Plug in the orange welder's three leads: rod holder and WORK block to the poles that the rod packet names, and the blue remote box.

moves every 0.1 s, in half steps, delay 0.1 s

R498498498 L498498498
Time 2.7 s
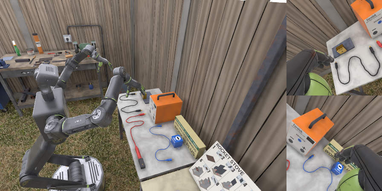C534 R489652477499600500591501542096t515488623i521606624m504606625r487607622l472604602e447639401 L418649566500600499409500457096t515512623i521394624m504394625r487393622l472396602e338643582

B503499500
B511497501
B522494503
B533491504
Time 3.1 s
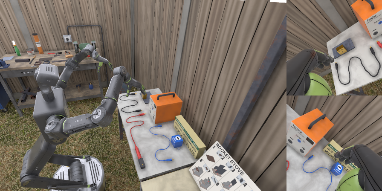C534 R490652478500600500591500542096t515488623i521606624m504606625r487607622l472604602e449639402 L420649566501600499410500457096t515512623i521394624m504394625r487393622l472396602e340643583

B542489505
B548487505
B552486506
B554485506
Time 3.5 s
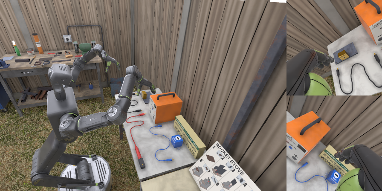C534 R511653483499600499590501543096t515488623i521606624m504606625r487607622l472604602e467639406 L439650571500600499410500456096t515512623i521394624m504394625r487393622l472396602e356643586

B553486507
B550487506
B545488505
B538489504
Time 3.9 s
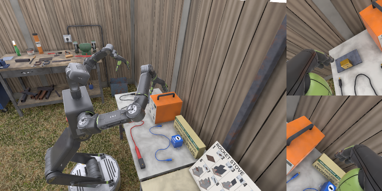C534 R533653491499600499589501545096t515488623i521606624m504606625r487607622l472604602e491639413 L459649577500600499411500454096t515512623i521394624m504394625r487393622l472396602e376643590

B529492504
B518495502
B507498501
L492496497
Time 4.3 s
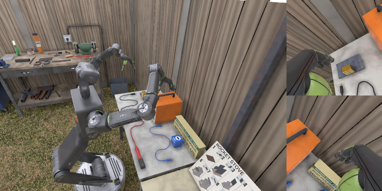C534 R544653494499600499589501546096t515488623i521606624m504606625r487607622l472604602e505639416 L470650580500600499411499453096t515512623i521394624m504394625r487393622l472396602e388643593

hold
hold
hold
hold
